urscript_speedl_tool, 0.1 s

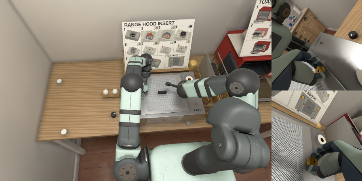R 287 832 465, -1 100 0, 61 1 79, 18, tips 12 23 105, 20 53 105, 6 55 105, -9 36 47. L 43 831 446, 0 100 -1, 5 1 100, 16, tips 16 -28 104, 20 -55 105, 6 -58 104, -9 -36 47. Base. Camera 975, 1 87 49, 100 -1 0

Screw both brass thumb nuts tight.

speedl(in_tool([0.000, 0.000, 0.000, 0.00, 0.00, 0.00]), a=5) # right
rq_move(245) # right
set_thumb([0.000, 0.000, 0.000]) # right
set_index([0.000, 0.000, 0.000]) # right
set_middle([0.000, 0.000, 0.000]) # right
set_ring([0.000, 0.000, 0.000]) # right
speedl(in_tool([0.000, 0.000, 0.000, 0.00, 0.00, 0.00]), a=5) # left
rq_move(252) # left
set_thumb([0.000, 0.000, 0.000]) # left
set_index([0.000, 0.000, 0.000]) # left
set_middle([0.000, 0.000, 0.000]) # left
set_ring([0.000, 0.000, 0.000]) # left
set_base([0.000, 0.000, 0.00])
